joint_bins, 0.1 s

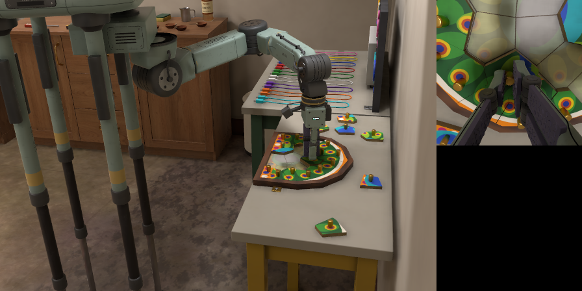R joints -43 96 88 115 -96 -89 -74, 655 -117 42, 0 0 -100, -2 100 0, 9. Torso joints 612. Base. Camera 447 -1404 707, -4 90 -44, 100 2 -5

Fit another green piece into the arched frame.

128 128 128 128 128 128 128 0 128 128 128 128
